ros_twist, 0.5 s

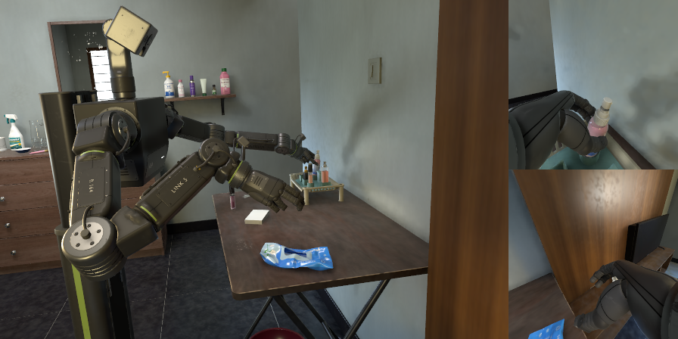R 497 -252 982, 50 50 -71, 71 -71 0, 56, tips 13 5 104, 20 74 105, 5 73 105, -8 34 55, -18 33 50. L 653 597 888, 73 -5 -69, -13 -99 -6, 27, tips 13 -18 104, 20 -57 105, 5 -57 105, -9 -36 48, -18 -34 44. Base. Camera 472 -1096 1252, -6 97 -22, 100 4 -6

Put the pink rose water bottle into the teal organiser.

right_twist: {linear: {x: 0.000, y: 0.000, z: 0.000}, angular: {x: 0.00, y: 0.00, z: 0.00}}
right_gripper: {position: 0.056}
right_thumb: {thumb_x: 0.000, thumb_y: 0.000, thumb_z: 0.000}
right_index: {index_x: 0.000, index_y: 0.000, index_z: 0.000}
right_middle: {middle_x: 0.000, middle_y: 0.000, middle_z: 0.000}
right_ring: {ring_x: 0.000, ring_y: 0.000, ring_z: 0.000}
right_little: {little_x: 0.000, little_y: 0.000, little_z: 0.000}
left_twist: {linear: {x: -0.010, y: 0.008, z: -0.034}, angular: {x: -0.08, y: -0.12, z: 0.01}}
left_gripper: {position: 0.012}
left_thumb: {thumb_x: 0.000, thumb_y: 0.000, thumb_z: 0.000}
left_index: {index_x: 0.000, index_y: 0.000, index_z: 0.000}
left_middle: {middle_x: 0.000, middle_y: 0.000, middle_z: 0.000}
left_ring: {ring_x: 0.000, ring_y: 0.000, ring_z: 0.000}
left_little: {little_x: 0.000, little_y: 0.000, little_z: 0.000}
cmd_vel: {linear: {x: 0.000, y: 0.000}, angular: {z: 0.000}}
